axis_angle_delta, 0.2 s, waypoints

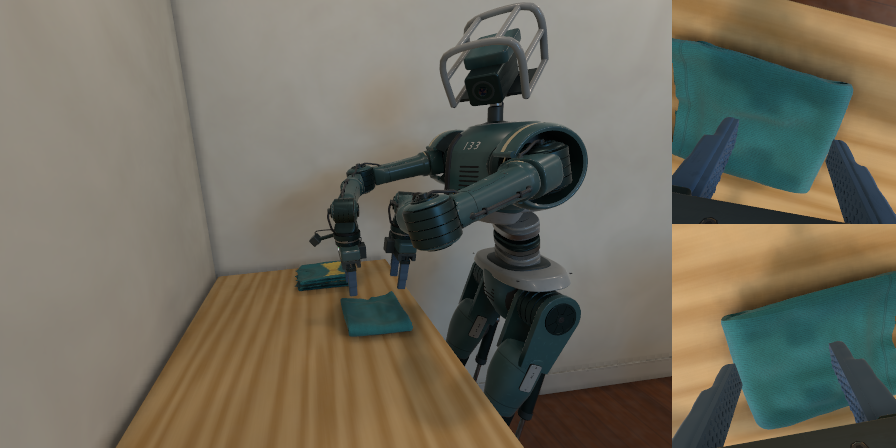R 443 37 128, -3 -10 -99, -1 -100 10, 67. L 314 34 130, 13 -7 -99, 1 100 -7, 67. Base. Camera 542 917 510, -8 -97 -23, -99 10 -7

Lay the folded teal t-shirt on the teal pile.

right position: 0.0 3.3 -3.3; rotation: -0.92 -0.40 0.02 1.7; gripper: 4.8
left position: 0.0 3.5 -3.4; rotation: -1.00 0.00 0.00 1.8; gripper: 4.8
base: 0.0 0.0 0.0
